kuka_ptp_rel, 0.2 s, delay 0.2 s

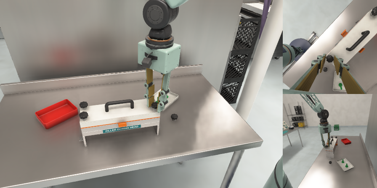R joints 41 20 123 0 37 -76, 468 -382 1013, 0 0 -100, 58 -82 0, 38. Torso joints 80. Base. Camera 674 234 1505, -19 -80 -57, -97 23 1

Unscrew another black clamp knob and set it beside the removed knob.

PTP_REL {A1 0.02, A2 -0.03, A3 0.06, A4 0.18, A5 -0.08, A6 17.04}
